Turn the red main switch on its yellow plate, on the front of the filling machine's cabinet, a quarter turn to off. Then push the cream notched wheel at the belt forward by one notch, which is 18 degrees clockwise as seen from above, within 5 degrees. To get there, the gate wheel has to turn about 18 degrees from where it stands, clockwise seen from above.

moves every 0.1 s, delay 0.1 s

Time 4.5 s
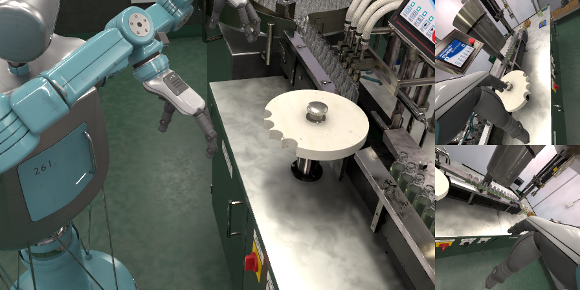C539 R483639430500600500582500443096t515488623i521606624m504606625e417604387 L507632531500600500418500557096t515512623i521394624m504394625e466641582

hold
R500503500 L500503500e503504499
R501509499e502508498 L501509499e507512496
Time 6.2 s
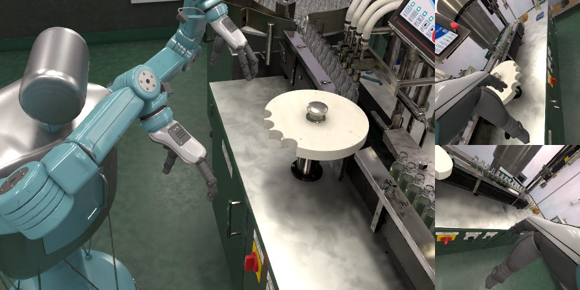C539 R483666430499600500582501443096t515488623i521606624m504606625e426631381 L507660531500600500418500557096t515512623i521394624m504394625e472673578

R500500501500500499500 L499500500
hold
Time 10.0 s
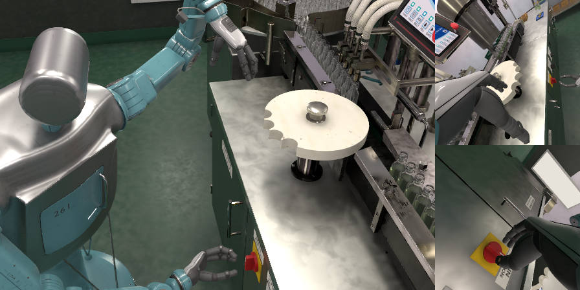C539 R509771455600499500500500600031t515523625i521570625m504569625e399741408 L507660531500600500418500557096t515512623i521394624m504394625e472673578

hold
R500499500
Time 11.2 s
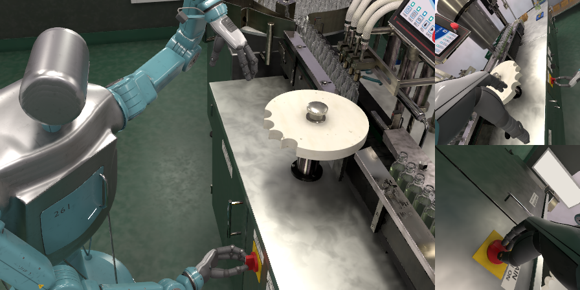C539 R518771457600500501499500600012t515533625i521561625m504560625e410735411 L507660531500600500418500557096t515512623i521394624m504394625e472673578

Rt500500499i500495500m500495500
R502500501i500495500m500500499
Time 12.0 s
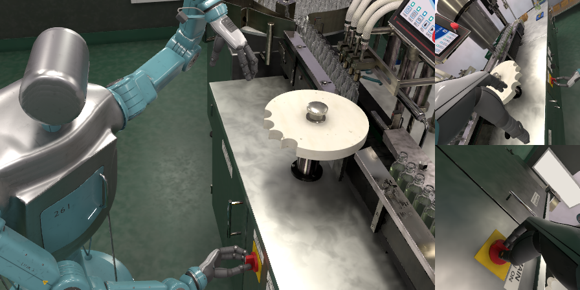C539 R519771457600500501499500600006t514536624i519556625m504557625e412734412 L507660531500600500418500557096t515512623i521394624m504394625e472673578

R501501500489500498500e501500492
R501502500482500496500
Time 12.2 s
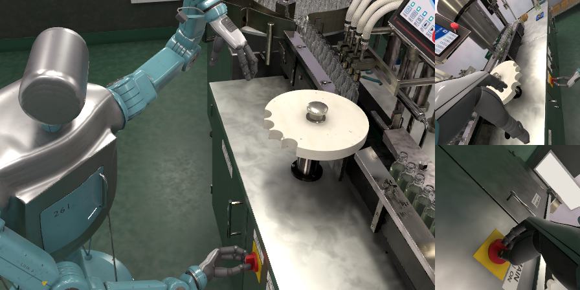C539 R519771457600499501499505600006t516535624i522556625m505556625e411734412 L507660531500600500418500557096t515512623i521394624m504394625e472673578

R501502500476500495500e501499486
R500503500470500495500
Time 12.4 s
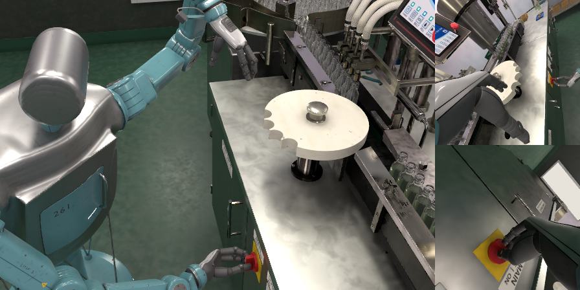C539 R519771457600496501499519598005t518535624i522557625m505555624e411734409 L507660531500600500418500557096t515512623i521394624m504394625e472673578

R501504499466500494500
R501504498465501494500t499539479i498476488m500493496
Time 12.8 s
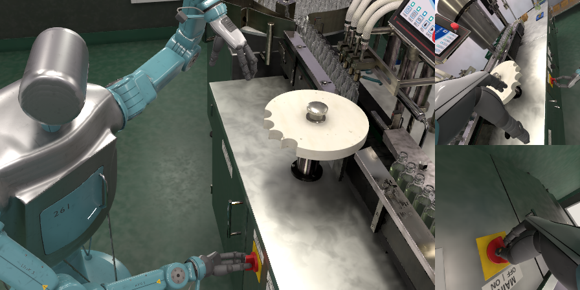C539 R519771458599488506504566575002t524536624i519558625m505549622e413732403 L507660531500600500418500557096t515512623i521394624m504394625e472673578

R501504496464501493500t493538480i500475488m499499500
R502504495464501493500t490536480i501474487m500496497e510492503
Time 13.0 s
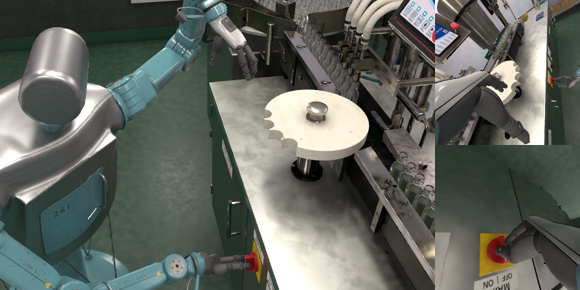C539 R518771458598485509507582556001t527538624i518559625m505548622e416730402 L507660531500600500418500557096t515512623i521394624m504394625e472673578

R502505494465501494500e509493507
R502504494468501494500e507495510
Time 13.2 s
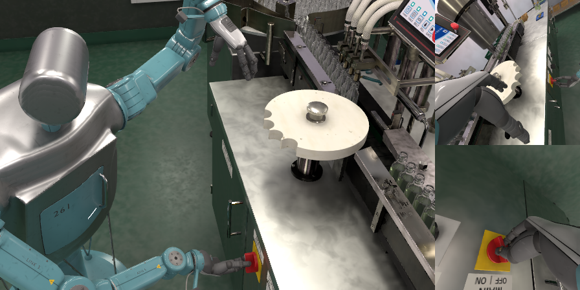C539 R518771458598483513511593534004t521536624i521558625m505552623e417729403 L507660531500600500418500557096t515512623i521394624m504394625e472673578

R502502495471501494500t493538480i498476488m500490495e503499512
R502501496477502496500e501500511
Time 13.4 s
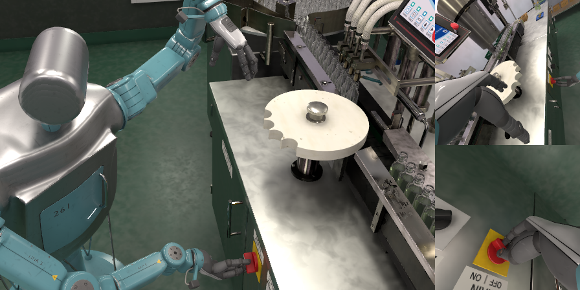C539 R519772457597483516514597519005t518535624i522557625m505554623e418728404 L507660531500600500418500557096t515512623i521394624m504394625e472673578

R501501497484502497500i498478489m500487493
R501500499492501498500t501538480i498481491m501484492
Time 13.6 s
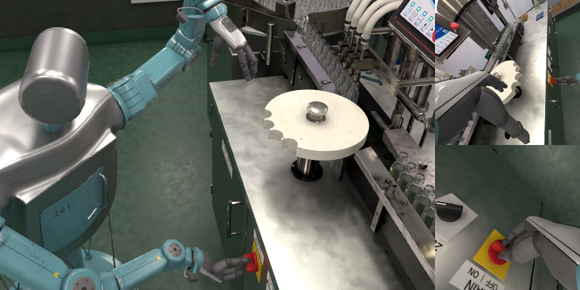C539 R519772456597483518516599504006t514535624i521555624m503556624e418728406 L507660531500600500418500557096t515512623i521394624m504394625e472673578

hold
hold
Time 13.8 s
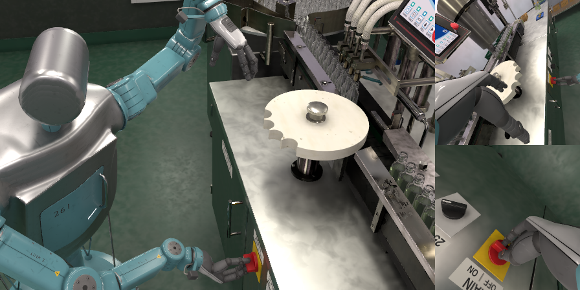C539 R519772456597483518518598500006t514535625i523555624m500555624e419728407 L507660531500600500418500557096t515512623i521394624m504394625e472673578

Lt505497501i500497499m500499500
Lt534476501i501487494m500492499
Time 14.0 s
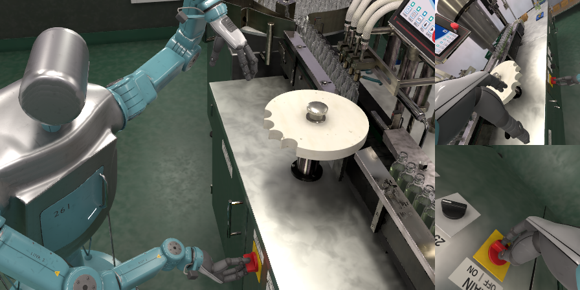C539 R519772456597483518517598500006t514534625i523555624m501555624e419728408 L507660531500600500418500557096t515512623i521394624m504394625e472673578

R501500500m504484491 Lt557446489i503478488m500478495
Lt554419469i505468477m500465486
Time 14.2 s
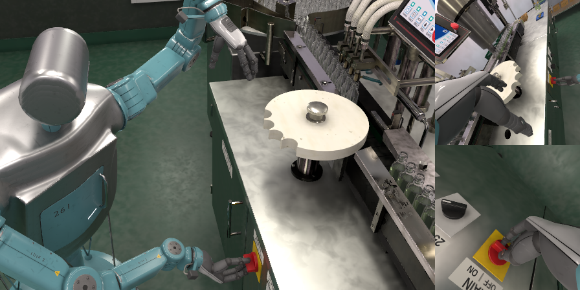C539 R519772457597483518517598500006t514535625i524555624m502555624e419728408 L507660531500600500418500557093t547492624i522384620m504385624e472673578

Lt517410453i504474479m500468483
Lt486431460m500479486
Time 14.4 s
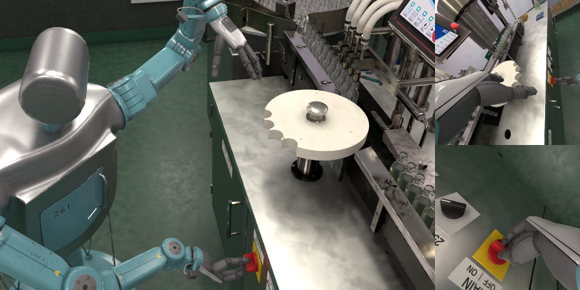C539 R519772457597483518517598500006t515534625i524555624m506555624e419728408 L507660531500600500418500557069t578451607i525369610m504366617e472673578

Rm498485492 Li501494493m500489491
Lt490488493i500501501m500496497
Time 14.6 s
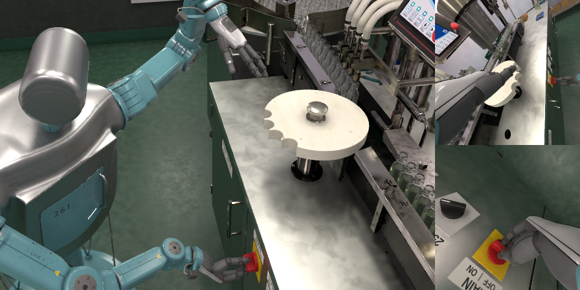C539 R519772457597483518517598500006t515534625i524555624m508555624e419728408 L507660531500600500418500557030t563401577i526361602m504352607e472673578

Lt495504505i494521516m500521513
Lt493520512i491553526m500570516
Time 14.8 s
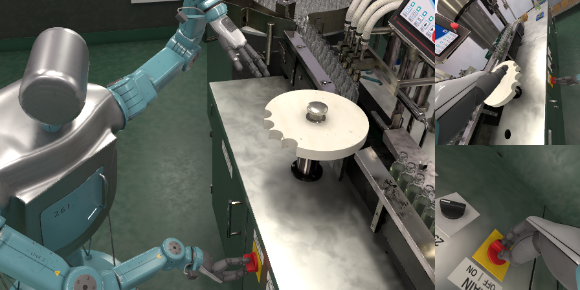C539 R519772457597483518517598500006t515534625i524555624m510555624e419728408 L507660531500600500418500557025t561400577i524366607m504354609e472673578

Lt482533512i492577519m501599483
Lt469542502i497567506m502580456
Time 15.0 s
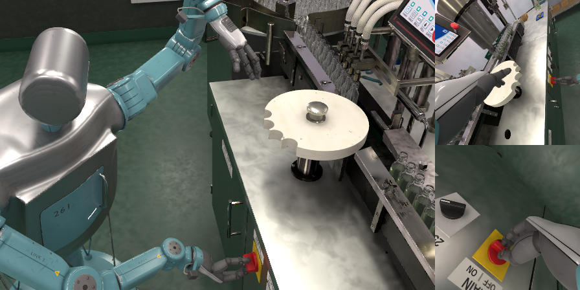C539 R519772457597483518517598500006t515534625i524555624m509555624e419728408 L507660531500600500418500557001t558411586i518395624m504396625e472673578

Lt465543495i501542497m502539453
Rt501539480i496482491m496484491 Lt468544494i501518497
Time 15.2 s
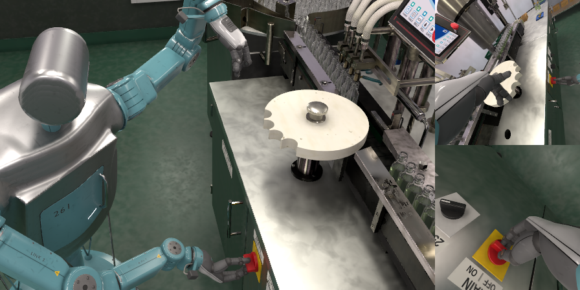C539 R519772457597483518517598500006t515534625i524555624m509555624e419728408 L507660531500600500418500557000t552412589i516441627m506455582e472673578

Lt472541492i500509498
Lt475541490i499508498m500500498
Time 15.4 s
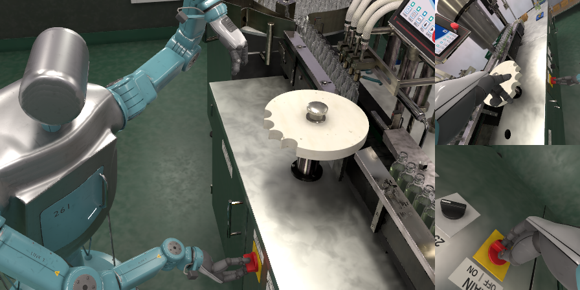C539 R519772456597483518517598500006t514535624i520556624m505555624e419728408 L507660531500600500418500557000t551413591i515442627m506457576e472673578

R500500502t502521493i502489496m502491496 L503502498499500499500t475541491
R498500503t503500500i504499500m504499500 L507506495498499497500t474543490i499509498
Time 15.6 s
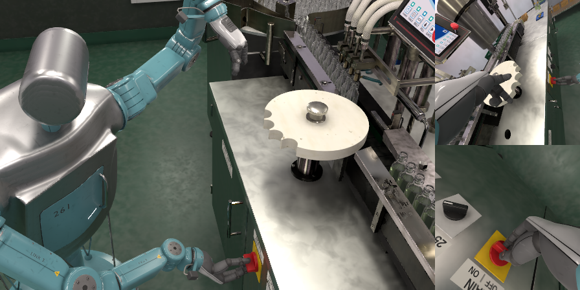C539 R519772456597483518518598499006t512535624i517555624m502555624e419728407 L507660530501600500418501557000t551413590i515440627m506457575e472673578

R495500502500499500500t503499500i504501500m504501500 L512512490497498495500t476541490i498508498
R491500500t501499500i502501500m502502500 L518518485496497493500t477542490
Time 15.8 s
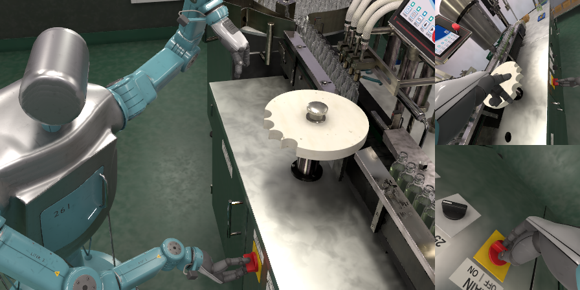C539 R518772456597483518517598500009t514532625i521557625m506557625e418729407 L510662528504600498417505555000t551413590i515439628m506456574e470674579

R485500497t500499500i501502500m501502500e486510491 L523522482494497490500t476543489i497509498
R480500496t500498500i501502500m501502500e481514488 L526525480493496488500t477543489
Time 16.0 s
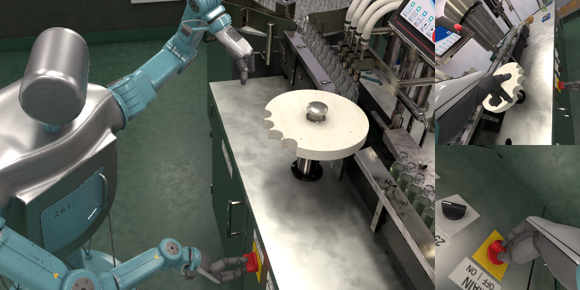C539 R516772456597483518517598500010t514532625i521558625m507558624e418729406 L514665525509599495416510554000t551413590i515440628m506456574e468675579

R476500495t500492499i501509500m500509500 L525526480493496488500t477543489i497508498
R474500494t500488499i500514500m499515500 L523526481493497490500t479542490
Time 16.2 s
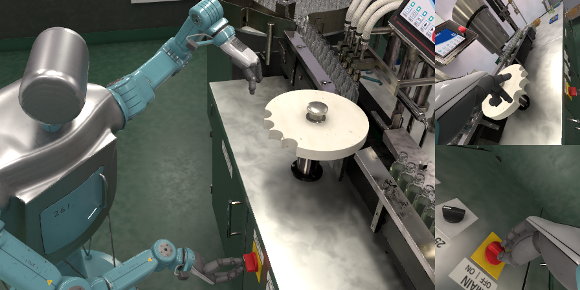C539 R512772455597483518517598500013t514531625i522559625m507559624e414732404 L519671521518598491416520551000t551413590i515439628m506456574e464678581

R474500494t501485500i500518501m498518501 L520523485494497491500t480542489i496508498
R476500495t501483500i499519501m498519501 L517521488495497493500t478544489
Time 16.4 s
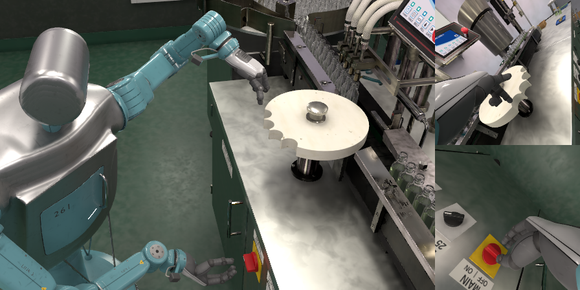C539 R505772454597483518517598500035t515522624i522571625m506572625e408735398 L525677516526596486417529547000t551413590i515439628m506456574e460682582

R480501496t500483500i499519500m498519500 L514518491497499495500t480542490
R484500497t500482500i499519500m499520500 L511515494t480542490
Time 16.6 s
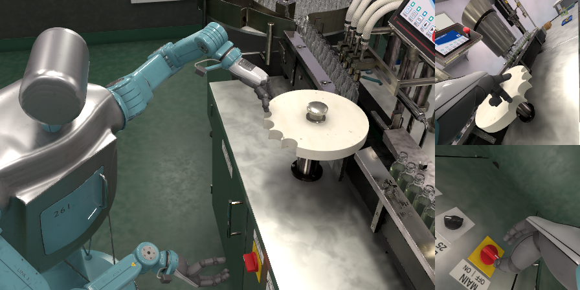C539 R500772453597483518517598500057t515511625i521583626m505583625e405736396 L529681514529594484417533545000t551413590i515439628m506456574e458683582

R488500498t500482500i500519500m499519500 L507512496t478543489
R494500499t500482498i500516498m499517500 L505509498t479542490i496508497
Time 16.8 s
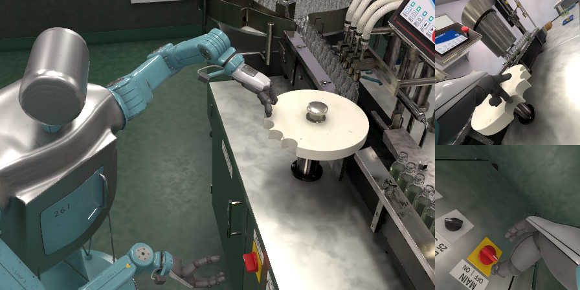C539 R497772453597483518517598500081t515500625i521596626m505596625e403737394 L530684513530594484418534545000t552413590i515443627m506456574e458684582

R498501499 L504506499t479542489i496508497
Lt478543489i496509497
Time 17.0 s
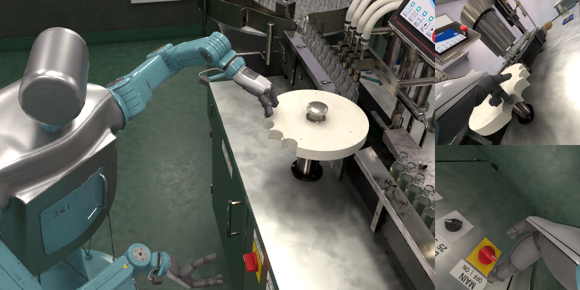C539 R497772452597483518518598500096t515491623i521602625m504605625e403737394 L531685513530594484418534545000t552413590i516445626m506456574e458684582

Ri500504499 Lt478543488i496507497
Lt479542489i496508497
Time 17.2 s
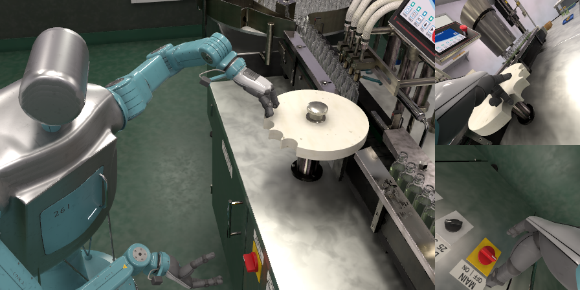C539 R497772452597483518518598500096t515488623i521602626m504606625e403737394 L531685513530594484418534545000t552413590i516446626m506456574e458684582

Lt479541490i497510496
Lt479542489i497510496
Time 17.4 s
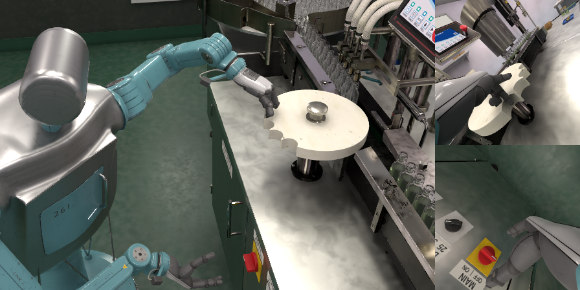C539 R497772452597483518518598500096t515488623i521604625m504606625e403737394 L531685513530594484418534545000t552413590i516447626m506456574e458684582

L501500502t479541490i498511496e497497502
L501500505500501500500t479542489
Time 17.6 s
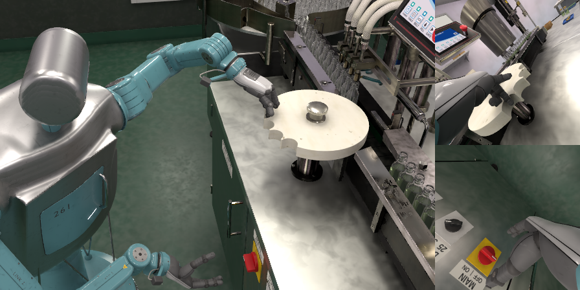C539 R497772452597483518518598500096t515488623i521605625m504606625e403737394 L531685513530594484418534545000t552413590i516448625m506456574e457683582

L502500510500503500500t479541490i498510496
L503500513500504500500t478543489i498511496
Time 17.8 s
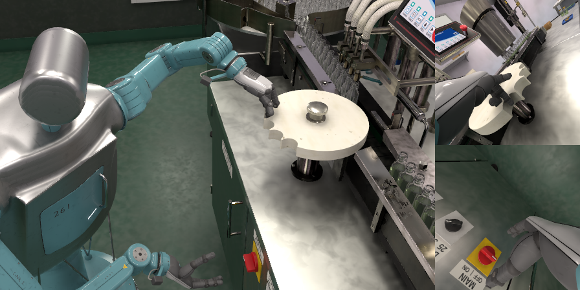C539 R497772452597483518518598500096t515488623i521605625m504606625e403737394 L531685514530594483418534546000t552413590i516448626m506456574e457683582

L505500515500504500500t479541490
L507500518500504500500t479541490i496505497
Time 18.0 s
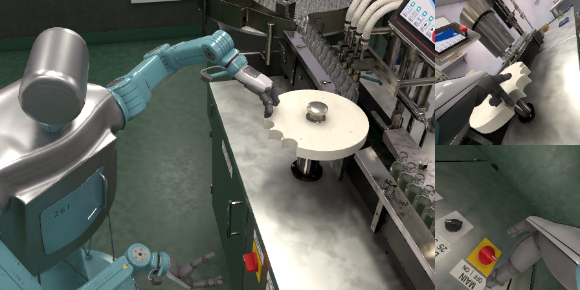C539 R497772452597483518518598500096t515488623i521605625m504606625e403737394 L531685516529594482421534550000t552413590i517454624m506456574e455685583

L510500522500504500500t477542489i498506497
L513501526500504499500t477542489i497504498
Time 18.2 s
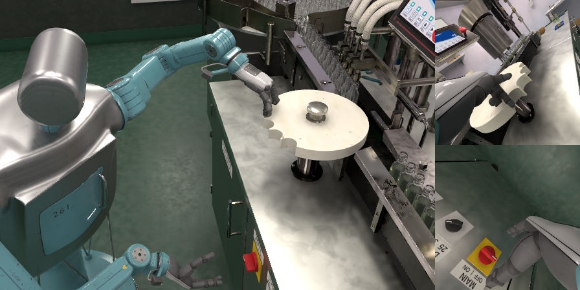C539 R497772452597483518518598500096t515488623i521605625m504606625e403737394 L531685518528594481422534553000t552413590i518455623m506456574e454685583

L513501523500504499500t479541489i497504499
L513501520500503499500t479541490i496502499
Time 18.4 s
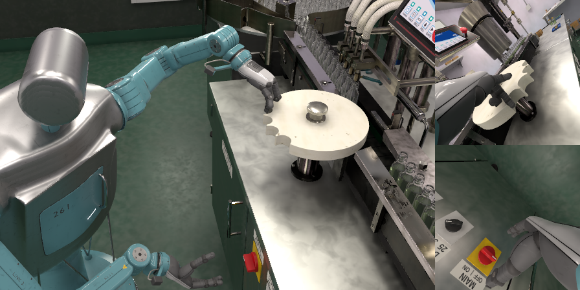C539 R497772452597483518518598500096t515488623i521605625m504606625e403737394 L533685522527594479424535556000t552413590i518456623m506456574e454686583

L512501517501502500500t477542489
L511501514501501500500t479541490i497502499
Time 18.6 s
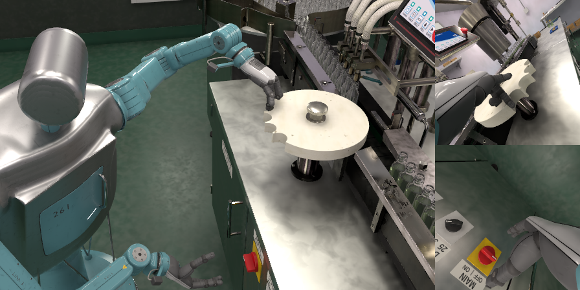C539 R497772452597483518518598500096t515488623i521605625m504606625e403737394 L535685525526594478426534558000t552413590i518456622m506456574e454686583

L508501510t479540490i495501500
Lt477542489
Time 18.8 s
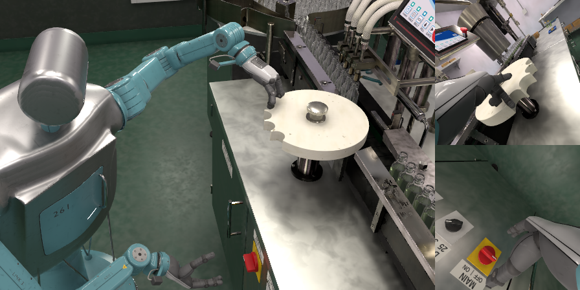C539 R497772452597483518518598500096t515488623i521605625m504606625e403737394 L535685526526594478427534559000t553413590i518456623m506456574e454686582

Lt479541490i497502499
Lt479540490
Lt477542489i497503498
Lt477542489
